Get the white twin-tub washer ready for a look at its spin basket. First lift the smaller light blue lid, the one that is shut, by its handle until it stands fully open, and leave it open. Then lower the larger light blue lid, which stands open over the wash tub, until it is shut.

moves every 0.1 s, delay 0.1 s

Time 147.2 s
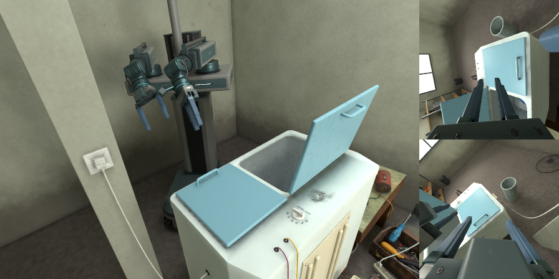C528 R442582440535568436412548503080e417539505 L482583426530569434458571556026e469539492

R500526501e500523499 L500525501e500523499
R500525501e500523500 L500525501e500523500
R500525501e500523500 L500525501e500523500
R500524501e500523500 L500524501e500523500
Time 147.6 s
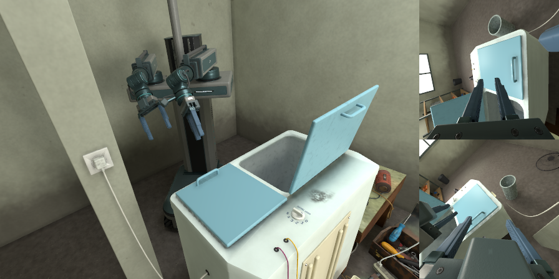C528 R442592440535568436412548503080e417549505 L482593426530570435458571556026e469549492

R500525501e500523500 L500525501e500523499
R499524501e500523500 L500524501e500523500
R500524501e500523500 L500524501e500523500
R500525501e500523499 L500525501e500523499
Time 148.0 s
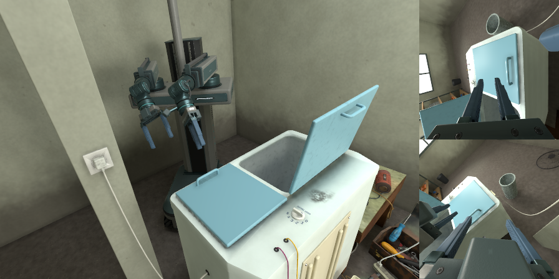C528 R442601440535568436412548503080e417557505 L482602426530569434458571556026e469557492

R500524501e500523500 L500524501e500523499
R500525501e500523499 L500525501e500523499
R500525501e500523499 L500525501e500523499
R500524501e500523499 L500524500e500523499
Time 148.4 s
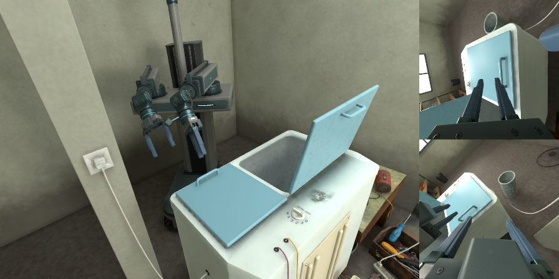C528 R442612440535568436412548503080e417569505 L482613426530569434458571556026e469569492

R500523501e500523500 L500523500e500523500
R500520501e499523502 L500520501e499523502
R500515500e499519502 L500515501e499519502
R500511501e500513501 L500511501e499513501
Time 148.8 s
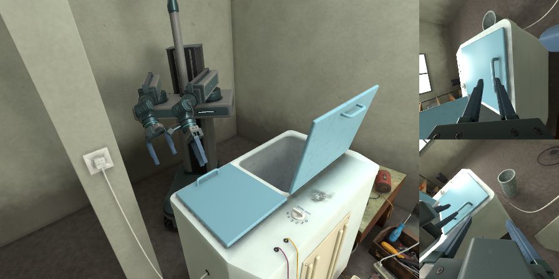C528 R442621440536567435413549502080e417579506 L482622426530568433459572555026e469579493

R500506501e500507500 L500506501e500507500
R500503501e500504500 Le500504500
Re500501500 L500500501
hold
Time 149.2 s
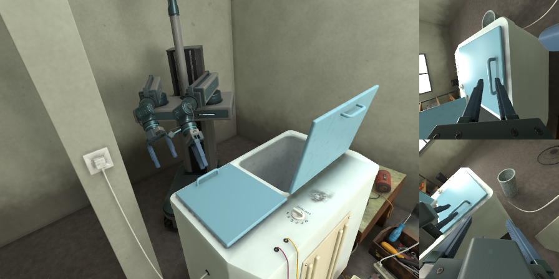C528 R442623440536567435413549502080e417581506 L482624426530568433459572555026e469581493

hold
hold
L502505496504499502500
L505511491507498503500
L506514488509499505500
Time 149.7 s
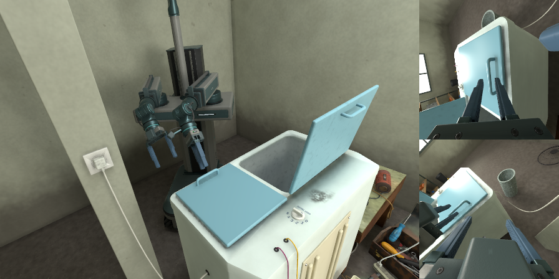C528 R442623440536567435413549502080e417581506 L482625425530571436457570557026e470581488

L505514491509499505500
L503511493508499504500
L502507495506499503500
L501503498
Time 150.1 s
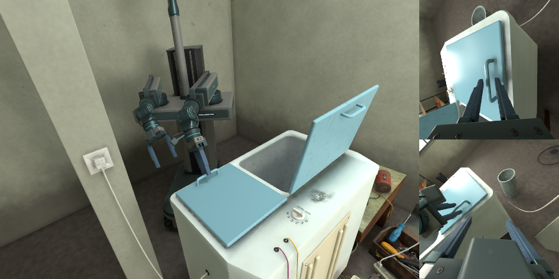C528 R442623440536567435413549502080e417581506 L484631421526580445452560564026e473581479

L501500500501500501500
hold
hold
L501498501500500500484
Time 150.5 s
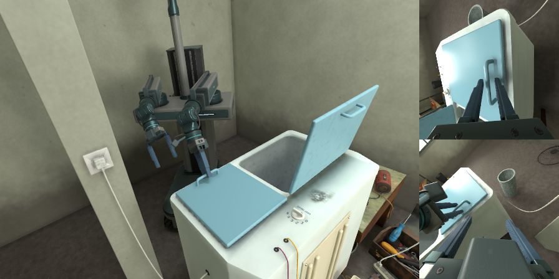C528 R442623440536567435413549502080e417581506 L484632420525581447451558565025e473581479

hold
hold
hold
L500498500
hold
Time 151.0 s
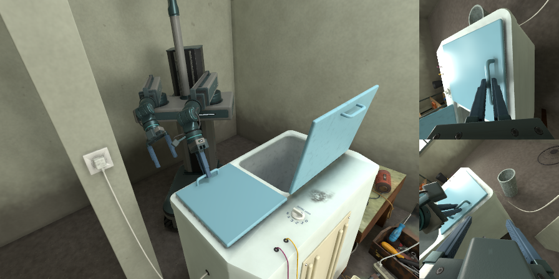C528 R442623440536567435413549502080e417581506 L485631420525580446451559565011e473581479

L499499502500500500500
L500495501498500498500
L500489500494501496500
L501481499490501494500
L503475497487502492500
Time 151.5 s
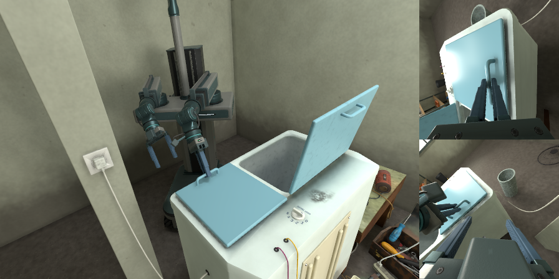C528 R442623440536567435413549502080e417581506 L485630420527578443453562562010e472581481

L504471495485502491500
L505470494486501491500
L503480496491501494500
L502491498
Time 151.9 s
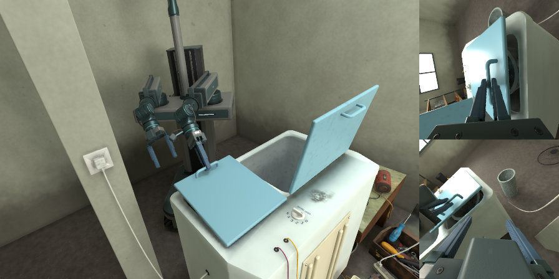C528 R442623440536567435413549502080e417581506 L486620418534561429462578549010e470581487

L501496500499500499500
hold
hold
L501495499499500499503
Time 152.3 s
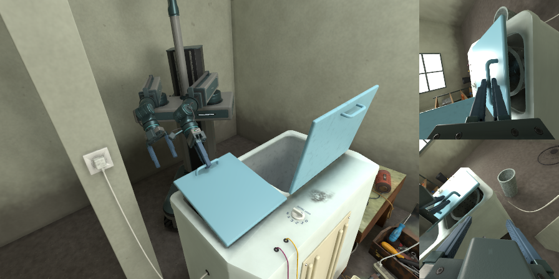C528 R442623440536567435413549502080e417581506 L486617418536558427465581547010e470581488

L502491498497501498500
L503486497494501496500
L505483495493500495500
L507483491493500495500
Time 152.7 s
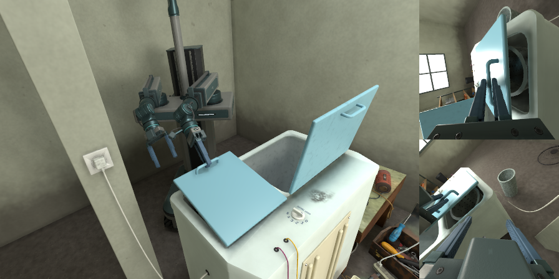C528 R442623440536567435413549502080e417581506 L487614417537552423468585542014e470581489

L510485486495499495500
L514493482
L516500479501499500500
L514502482502499501500
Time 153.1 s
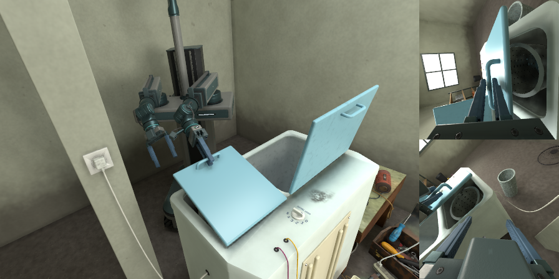C528 R442623440536567435413549502080e417581506 L492610410541547421472588538014e472581483

L510501487
L504500494501499500500
hold
hold
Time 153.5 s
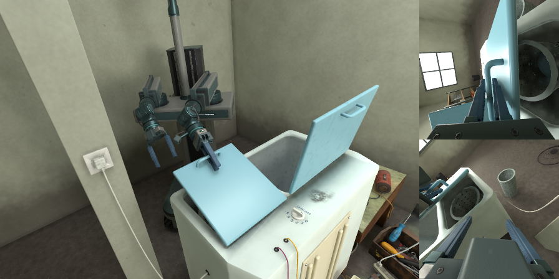C528 R442623440536567435413549502080e417581506 L495611406542548423471587539014e473581479

hold
R500496501 L500497501
R500490501e500491500 L500490501e501491500
R500481501e500483500 L500481501e501483500
